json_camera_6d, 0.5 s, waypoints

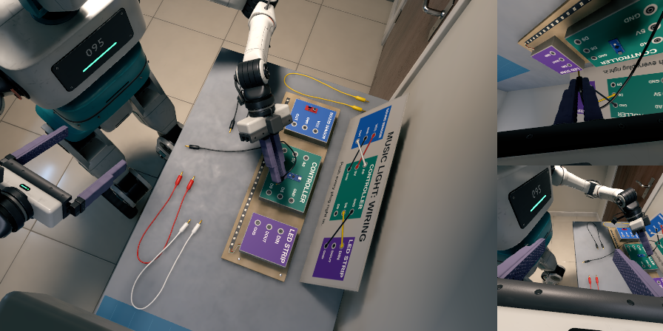R -307 -29 768, 41 -54 73, 86 49 -13, 128. L 75 25 984, 26 89 37, 77 -42 48, 10. Camera 1071, 2 -35 -94
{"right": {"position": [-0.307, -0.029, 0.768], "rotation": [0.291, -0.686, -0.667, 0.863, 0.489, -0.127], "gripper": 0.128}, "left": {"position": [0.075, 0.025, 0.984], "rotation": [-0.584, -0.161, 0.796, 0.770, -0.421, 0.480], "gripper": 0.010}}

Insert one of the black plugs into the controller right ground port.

{"right": {"position": [-0.307, -0.029, 0.768], "rotation": [0.291, -0.686, -0.667, 0.863, 0.489, -0.127], "gripper": 0.128}, "left": {"position": [0.110, 0.065, 1.017], "rotation": [-0.268, -0.243, 0.932, 0.909, -0.384, 0.162], "gripper": 0.000}}
